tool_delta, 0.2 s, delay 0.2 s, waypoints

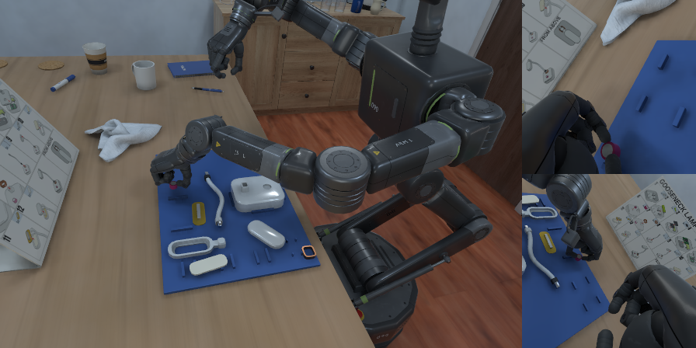R -60 377 893, 1 100 -1, -68 0 -73, 10, tips 18 29 106, 18 64 108, 6 44 74, -10 40 66, -22 39 59. L -180 592 679, -1 100 -1, 95 0 -30, 7, tips 18 -30 107, 18 -60 108, 7 -43 68, -10 -40 61, -21 -40 55. Base. Camera 626, 5 62 78, 100 -8 0

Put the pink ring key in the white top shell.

R501499500500500501500t500499500i501500500m500500500r500500500l500500499 L532590466501501561493t499497498i501506497m500499497r500499497l500499498 B500500500
